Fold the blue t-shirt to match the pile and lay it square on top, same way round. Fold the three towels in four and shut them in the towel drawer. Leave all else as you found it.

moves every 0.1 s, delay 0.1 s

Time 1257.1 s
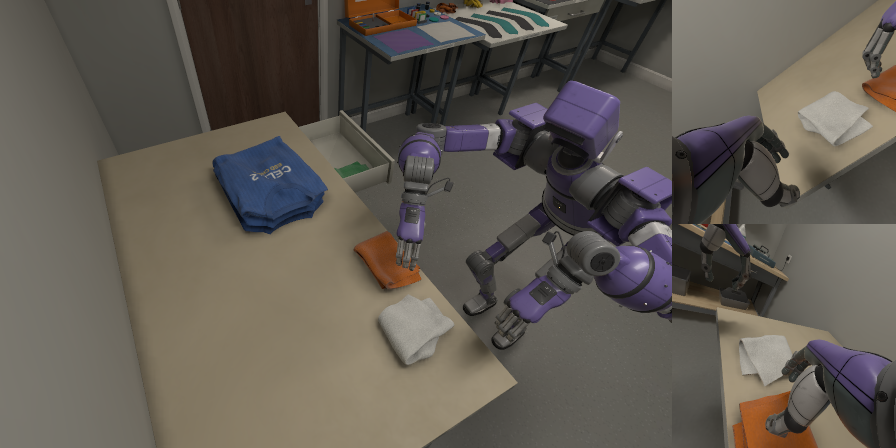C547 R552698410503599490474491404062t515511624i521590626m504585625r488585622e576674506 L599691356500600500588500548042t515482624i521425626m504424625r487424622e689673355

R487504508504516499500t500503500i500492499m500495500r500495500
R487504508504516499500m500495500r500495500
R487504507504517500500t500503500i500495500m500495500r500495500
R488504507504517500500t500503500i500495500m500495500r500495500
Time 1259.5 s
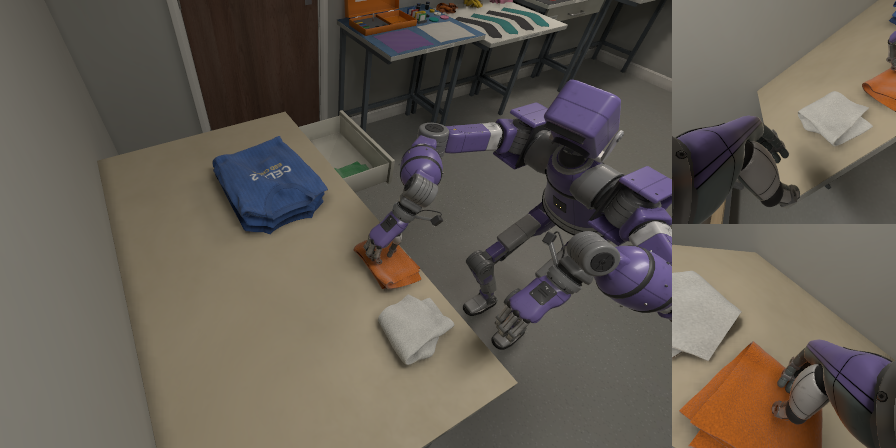C547 R537714420505600503412505453021t515529624i521565626m504565626r488565622e577673503 L599691356500600500588500548042t515482624i521425626m504424625r487424622e689672355

R500502500
R500502500
R500502500
R500502500
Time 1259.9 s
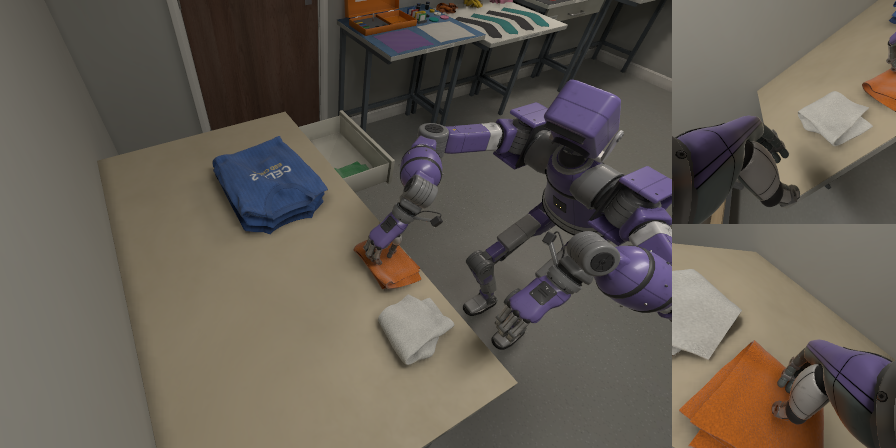C547 R537715420505600503412505453021t515529624i521565626m504565626r488565622e577674503 L599691356500600500588500548042t515482624i521425626m504424625r487424622e689672355

R500502500
R500502500
hold
hold
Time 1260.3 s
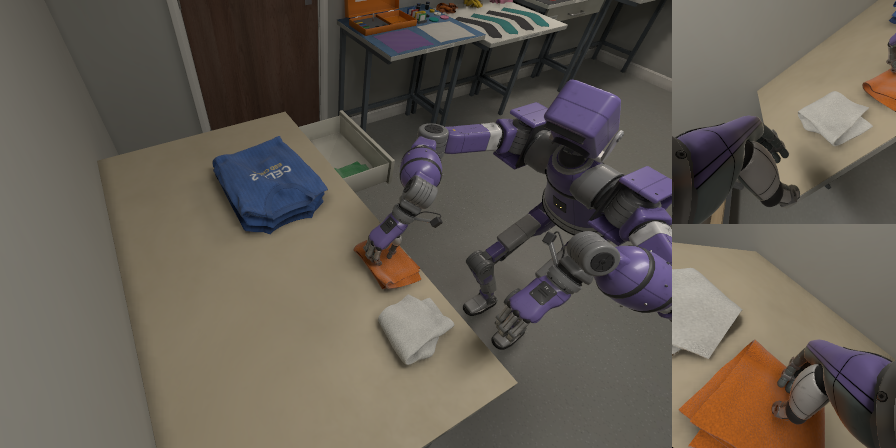C547 R537716420505600503412505453021t515529624i521565626m504565626r488565622e577674503 L599691356500600500588500548042t515482624i521425626m504424625r487424622e689672355

Ri501499500
hold
Rm500500499
R500501500i500500499
hold
R500502500m499500500
hold
R501502500
Rm500500501
